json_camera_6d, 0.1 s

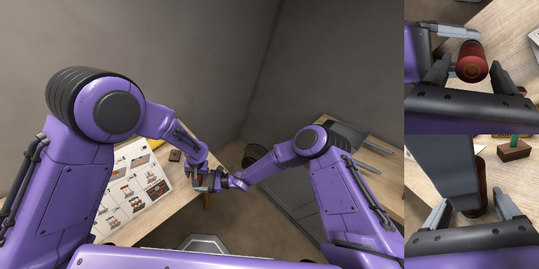R -18 232 677, -92 10 37, 18 -73 66, 76. L -24 199 642, 0 67 74, -98 -14 12, 72. Base. Camera 685, 0 -66 -75
{"right": {"position": [-0.018, 0.232, 0.677], "rotation": [-0.337, -0.673, -0.659, 0.182, -0.733, 0.655], "gripper": 0.076}, "left": {"position": [-0.024, 0.199, 0.642], "rotation": [-0.181, 0.731, -0.658, -0.983, -0.135, 0.121], "gripper": 0.072}, "base": [0.000, 0.000, 0.000]}

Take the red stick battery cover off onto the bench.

{"right": {"position": [-0.023, 0.233, 0.679], "rotation": [-0.339, -0.671, -0.659, 0.183, -0.734, 0.654], "gripper": 0.076}, "left": {"position": [-0.025, 0.203, 0.646], "rotation": [-0.182, 0.732, -0.656, -0.983, -0.136, 0.121], "gripper": 0.072}, "base": [0.000, 0.000, 0.000]}
